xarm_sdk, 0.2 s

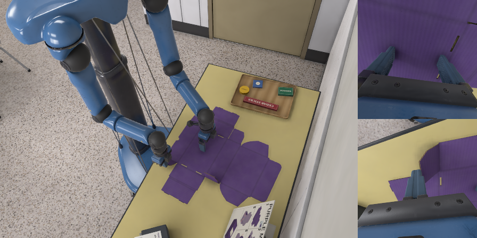R 378 -167 827, 0 -1 -100, -19 98 -1, 0. L 439 85 775, 0 0 -100, -19 98 0, 94. Base. Camera 1017 -550 2189, -45 37 -81, 74 67 -11
right.set_servo_cartesian([377.9, -166.6, 826.6, -179.5, 0.1, -169.1])
right.set_gripper_position(0)
left.set_servo_cartesian([439.4, 85.0, 774.8, 180.0, 0.1, -168.8])
left.set_gripper_position(849)
base.move(0.0, 0.0, 0.0)

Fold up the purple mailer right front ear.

right.set_servo_cartesian([372.3, -133.6, 837.4, -180.3, -0.1, -168.8])
right.set_gripper_position(1)
left.set_servo_cartesian([439.5, 84.8, 761.5, 180.0, -0.2, -168.8])
left.set_gripper_position(850)
base.move(0.0, 0.1, 0.0)
